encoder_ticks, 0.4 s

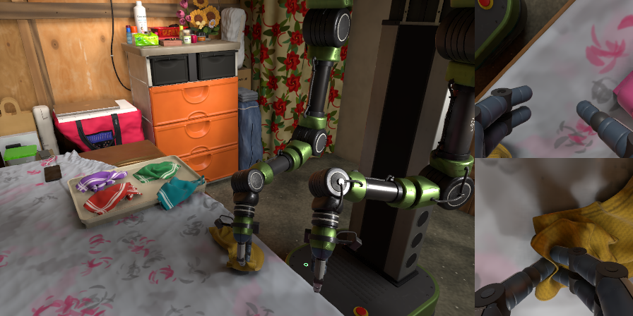R joints -16 1 90 25 -56 142, 507 -51 515, 2 3 -100, -67 -74 -4, 0, tips 0 -8 145, 12 5 146, -12 4 147. L joints -18 -10 115 -34 -84 -122, 430 170 592, 0 0 -100, 74 67 0, 45, tips 0 32 146, 12 -30 146, -12 -30 147. Torso joints 398. Base. Camera 919 585 1192, -48 -77 -41, -85 53 0
1861,2061,3073,2332,1410,3658,0,0,-8,145,12,5,146,-12,4,147,1839,1934,3356,1659,1095,659,45,0,32,146,12,-30,146,-12,-30,147,398,0,0,2048

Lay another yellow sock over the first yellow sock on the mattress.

1945,1956,3138,2588,1510,3419,0,0,19,128,12,-17,134,-12,-19,134,1839,1934,3355,1658,1095,659,45,0,32,146,12,-30,146,-12,-31,146,398,0,0,2048
